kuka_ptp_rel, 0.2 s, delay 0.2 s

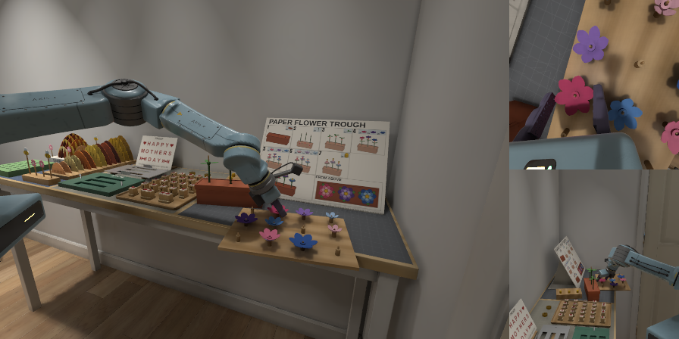R joints -24 77 -61 73 -68 -51 -43, 797 -52 818, 55 -3 -83, -5 -100 0, 59. Torso joints 508. Camera 538 -556 1084, 33 91 -26, 94 -34 2

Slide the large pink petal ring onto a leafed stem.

PTP_REL {A1 -1.86, A2 -3.73, A3 -0.05, A4 4.57, A5 0.58, A6 -1.91, A7 -4.34}
GRIP(59.2)
